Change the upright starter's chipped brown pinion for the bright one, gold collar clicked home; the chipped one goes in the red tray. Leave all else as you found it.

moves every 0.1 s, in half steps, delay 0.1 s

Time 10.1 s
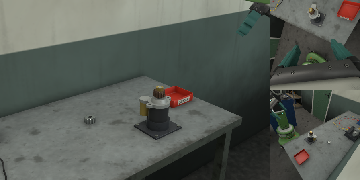C523 R585559515448585488523527594094e690493489

hold
R497504497
R496510493500498497500e495508513
R489520488500494492500e486510529
R482534484501492486500e473510547
R470554482504492480500e454514571
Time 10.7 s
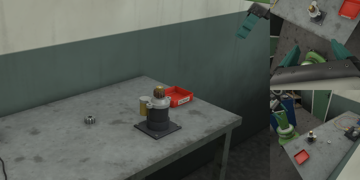C523 R583563512454588487521526594094e687495495

R458570484511494476500e432520591
R444576495519500477500e413526603
R429574506525508482500e393522602
R416564513527516491500e375504592
R410552515528522498500e363490576
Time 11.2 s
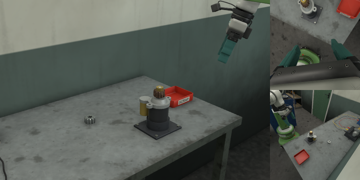C523 R567583512469595503527506596094e663500520

R408538512525526507500
R408526509522528512500
R411518504519530518500
R415512497516530520500
R424506492512528522500
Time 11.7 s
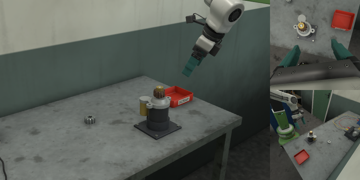C523 R545590513464589527548493587094e636502532

R432502489508526523500
R444500489505524520500
R458498490504520516500
R471498492502514511500
R483498494503508509500
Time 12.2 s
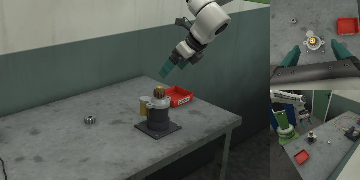C523 R529590511456580541567499574094e615515536

R490500495501504504500
hold
hold
hold
hold
R496506504500496500460
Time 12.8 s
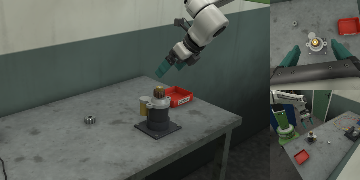C523 R527590510455579542568500573094e613516536

R491514508500492500460
R481528515500484500460e506510500
R471538519500478500500e507514502
R471540519499478501500e507516502
R477536516499482501460
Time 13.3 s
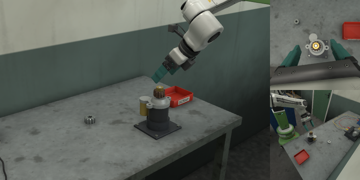C523 R522598514450579535557500582080e615519537

R485532511500488500460
R491532505500494500461
R497530500
R500524500
R500514500
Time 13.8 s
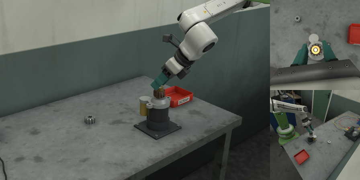C523 R520606515447579532552500585035e614525537

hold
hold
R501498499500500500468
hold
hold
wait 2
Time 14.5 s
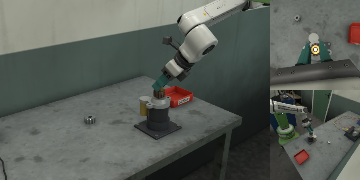C523 R520607515447579532552500585025e614526537

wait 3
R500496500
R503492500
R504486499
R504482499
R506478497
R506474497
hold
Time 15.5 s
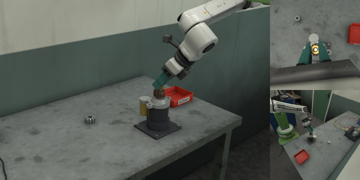C523 R520605515447579532552500585024e615524537

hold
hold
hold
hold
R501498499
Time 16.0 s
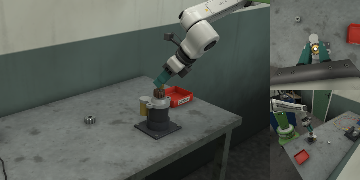C523 R521604515447579532552500585024e615523537

R501490499e496486498
R499480499
R492472494500498500500
R482470487500496500500
R463488472500492500500
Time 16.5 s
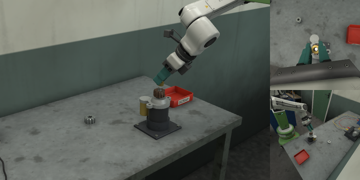C523 R520600514447579531551500586024e614519537

R445512458500488500500
R434536450500484500500e420534493
R430550445500482500500e417542490
R428560444501478501500e423550487
R433568445500478500500e427550483
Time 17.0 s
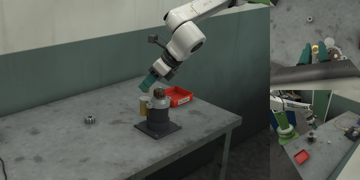C523 R504607502444579524539500592024e594528534

R438572448499478501500e436556478
R441574451499478501500e443556477
R448582458500480500500e446554474
R455586463500482500500e453556473
R470578473501486501500e467550476
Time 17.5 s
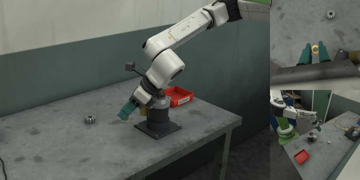C523 R488628489440579513521500598024e578543528

R484566485501490501500
R493548493500494500500
R499532499
R500520500
R500514500500500500515
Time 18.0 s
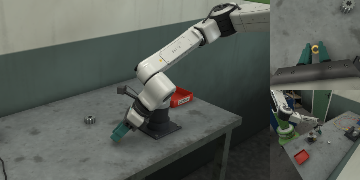C523 R484642486439579509514500599024e575551524

hold
hold
hold
hold
hold
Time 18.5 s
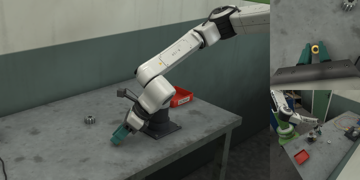C523 R484643486439579509514500599033e575552524

hold
hold
R500492500
R501478501
R503458503500504500500
R505440506500512500512e505466512
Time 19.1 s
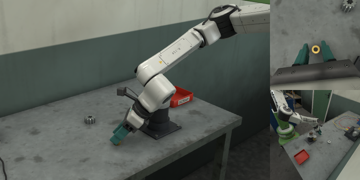C523 R484641486439579509514500599039e576551525

R515422513500520500500e516460518
R527410524500526500500e525454521
R540410534501532501500e532452522
R548416540501536501500
R554424546500536500500
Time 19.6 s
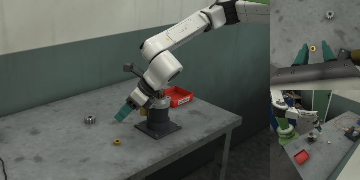C523 R491618492442578523536500593050e583538530

R560434550500536500500
R567442555500536500500e552466517
R571448559500536500500e556466516
R576462561500534500500e562470516
R576480558500530500500e563482515
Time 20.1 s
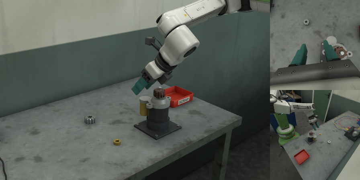C523 R508602507452578540565501576051e598529535

R561500547501522499500
R541522533501516499500
R521542516
R508550506
R500542500
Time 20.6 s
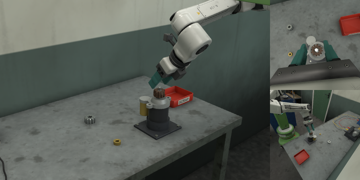C523 R520607516459578547576500566051e606533536

R499528499
hold
hold
hold
R500500500500500500460
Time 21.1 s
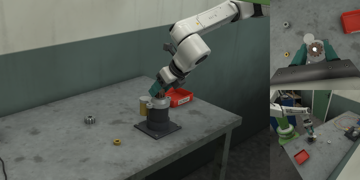C523 R520612516459578547576500566051e605536536

R500500500500500500460
R500500500500500500460
hold
R501498499500500500460
R501498499500500500490
R500500500500500500490
R500500500500500500490
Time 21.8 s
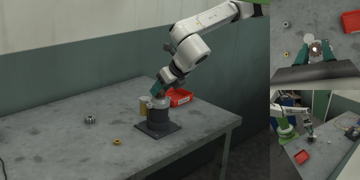C523 R520612516459578547575500566040e605536536

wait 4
R500488500
R500476500
R500456500e503466503
R504444502e508458503
R508448512501502501500e517462503
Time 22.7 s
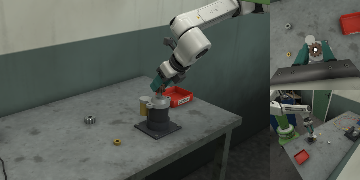C523 R520604516459578547575500566040e606530537

R516466526e531474504
R528490551500504500500e549482503
R541516571500506500500e568498502
R549532582501506501500e575506501
R553542587501508501500e574512497
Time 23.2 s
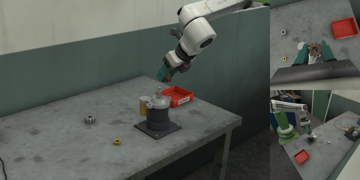C523 R529603531461578549578500562040e620527537

R553548587500508500500e568518494
R553548587501508501500
R552552585501508501500e553518492
R551554581501508501500e544518492
R544546571500506500500e533520491
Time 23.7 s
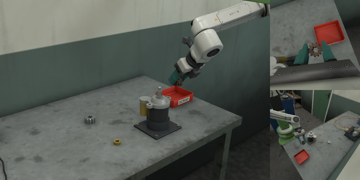C523 R542618554464577552583500556040e636532535

R536538556500504500500e524514494
R524526540
R515516525503502500500
R507506510
hold
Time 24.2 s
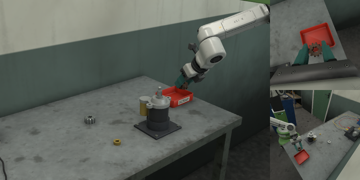C523 R548624564465577554584500554040e639535534

hold
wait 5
R497502506
R492508512
R486518524
R480526535
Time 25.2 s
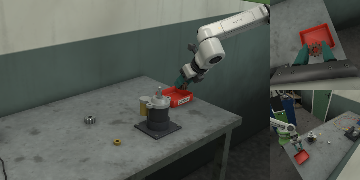C523 R547626565465577554584500554040e638537534

R476536544e462518506
R473544547
R479546539
R488546525
R495538510500500500500
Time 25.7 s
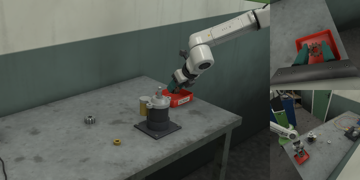C523 R541637576465577554584500554040e628544535

R499528501
R500516500
R501512499500500500514
hold
R500500500
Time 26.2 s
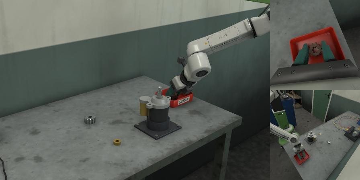C523 R541643577465577554584500554040e627548534

R500500500
hold
hold
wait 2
R500490500
R500476500
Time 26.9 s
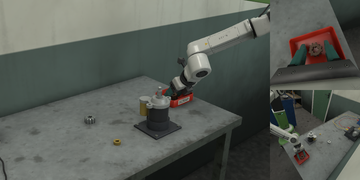C523 R541643577465577554584500554054e627548534

R500454500e504462507
R497436497500500500516e508444509
R486416488500496500500
R471408478500492500500
R450420461500490500500
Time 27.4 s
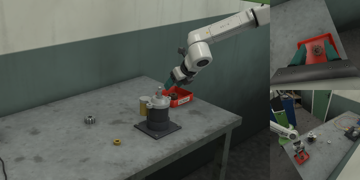C523 R539627575464577553583500556055e629534536

R431442447499488501500e459460506
R417466435499486501500
R415482432500486500500
R412496429499486499500
R411504430500486500500e424514497
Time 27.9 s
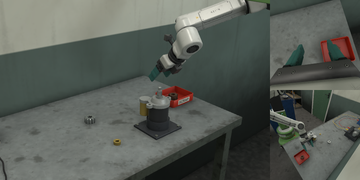C523 R519616560458577548576500565070e614531537

R412512429500484500500e420516493
R413516430500484500500e423518490
R413518430500484500500e424524486
R415524432500486500500e423526482
R416526430500486500500e420528476
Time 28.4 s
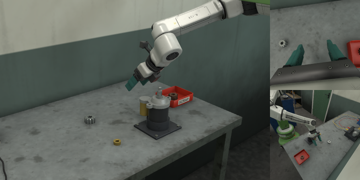C523 R496620541452577542566500575070e593536534

R416528430500486500500e422528472
R418530432500486500500e422532466
R420532435501488501500e428530463
R431530444501490501500
R444524454500494500500
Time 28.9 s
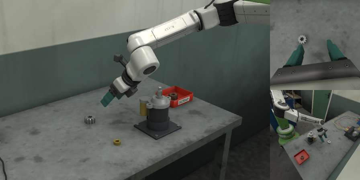C523 R474628523447577536556500583070e573544525

R461516470500496500500
R477508481
R490502490
R497500497
hold
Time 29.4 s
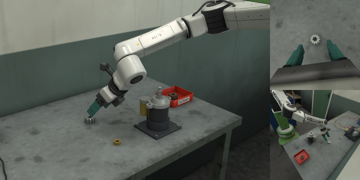C523 R466631517447577535554500584070e567547521

hold
hold
hold
R501500501
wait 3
R496502504500498500481
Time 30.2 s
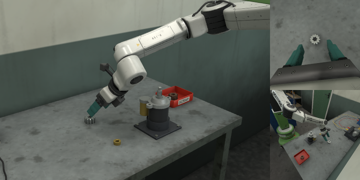C523 R466632518446577535554500584070e567547521

R488506508
R475512515
R465518521
R464524523
R468528519
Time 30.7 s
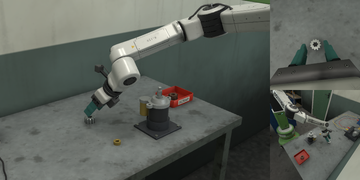C523 R460636522446577534553500584051e563551516

R481532512
R493534504
R499528501
R500520500
R501510501
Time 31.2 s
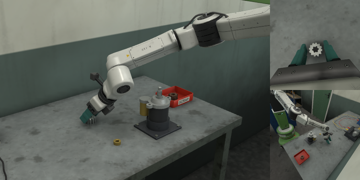C523 R457643524446577534553500585051e560556512

hold
hold
R500498500499500501460
R500498500499500501460
R500500500500500500460
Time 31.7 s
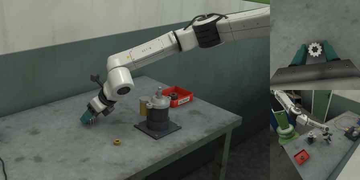C523 R457644524446577534553501585048e560557512

R500500497500500500460
R501500499500500500460
hold
R500500500
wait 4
R500490500
R501476499
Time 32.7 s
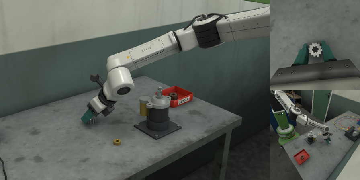C523 R457644524446577534553500585040e560557512

R506452500500502500500e506464519
R516434499500504500500
R537422496500506500500
R560418494500510500500
R572418493500512500500
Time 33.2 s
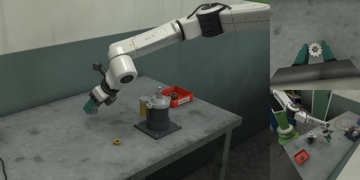C523 R463629523447577536556500583040e567544521

R581422490500512500500
R588430489500512500500e560444538
R591434489500514500500e556442530
R594440489500514497500e558450528
R597442489499514499500e561454525
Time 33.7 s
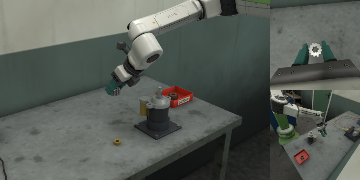C523 R485610520451577542565501576040e583530531

R599448489500514500500
R601452488500514500500
R600462487500512500500
R592474488500510500500
R573496490
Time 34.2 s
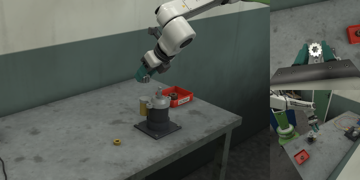C523 R509598517456577546573501568040e597522535

R548514493500504497500
R524524497
R509522497500502500500e497514500
R503514500e497504500
hold
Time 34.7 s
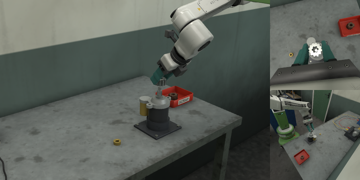C523 R520602516458577548576500565040e604523536

hold
hold
R499504499
R499508499500498500500
R500514500
